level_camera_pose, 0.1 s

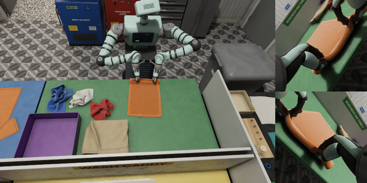R 50 1117 925, 0 100 -6, 10 -6 -99, 6, tips 13 32 103, 17 49 104, 4 52 105. L 200 1118 922, -1 100 -6, 21 6 98, 7, tips 14 -31 103, 18 -49 104, 4 -53 104. Base. Camera 1953, 4 81 58, 100 -5 0
R512779481500600494510494401006t500500500i500500500m500500500 L550780481499600494521506598007t500500500i500500500m500500500 B500500500

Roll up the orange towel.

R513779481501600502510502401002t500502499i500498499 L550779480500600502521498598005t500499500i500501500
